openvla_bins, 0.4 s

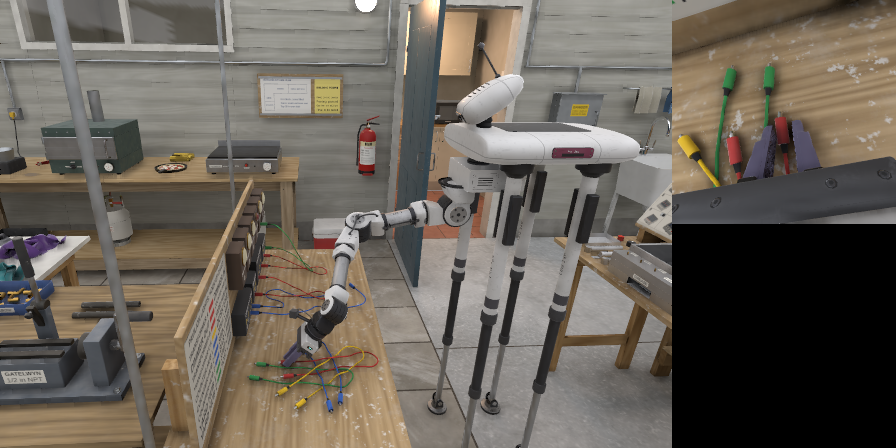R -150 422 1282, -65 73 22, -7 -35 93, 21. Base. Camera 889, 1 -93 -37

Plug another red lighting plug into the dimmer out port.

128 128 128 128 128 128 0 128 128 128
